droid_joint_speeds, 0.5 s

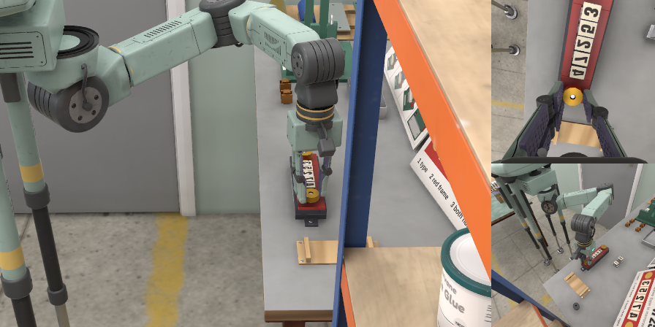R joints -38 98 78 112 78 98 9, 647 -144 839, 0 1 -100, 100 9 0, 27. Torso joints 556. Camera 421 -1228 1601, 8 84 -54, 99 -10 -1

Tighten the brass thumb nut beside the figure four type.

[0.01, -0.02, -0.02, 0.01, 0.02, 0.02, 2.21, 0.81, -0.003]
